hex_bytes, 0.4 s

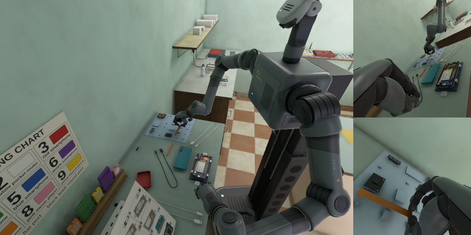R 0 828 1009, -8 100 4, -87 -9 49, 0, tips 17 34 108, 25 56 109, 6 43 70, -13 40 62. L 99 706 409, -10 90 43, 38 43 -82, 0, tips 16 -41 123, 24 -52 125, 6 -51 124, -13 -52 121. Base. Camera 1687, -2 60 80, 100 3 0

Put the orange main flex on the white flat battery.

AE443479C7D17F5801FE8800800800800800800800800800800800800800800800800800800FF8800800800800800800800800800800800800800800800
